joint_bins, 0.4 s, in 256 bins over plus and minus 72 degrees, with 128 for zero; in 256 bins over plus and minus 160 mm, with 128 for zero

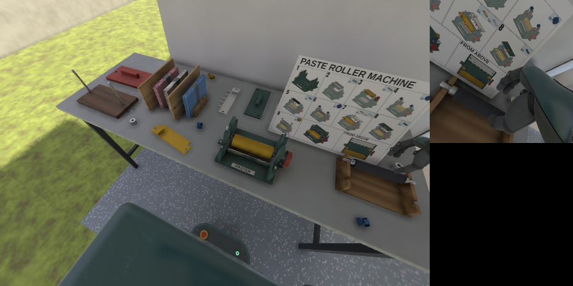R joints 112 78 -121 98 -102 45 -155, 555 -402 112, 0 0 -100, 100 1 0, 48, tips 15 15 124, 24 78 126, 6 78 125, -10 40 66, -21 39 60. Torso joints 637. Base. Head 25 57. Camera 115 27 548, 50 24 -84, 43 -90 0

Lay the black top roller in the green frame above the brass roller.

118 126 126 126 122 117 134 128 128 128 128 128 128 128 128 128 128 128 128 128 128 128 128 128 128 128 128 128 128
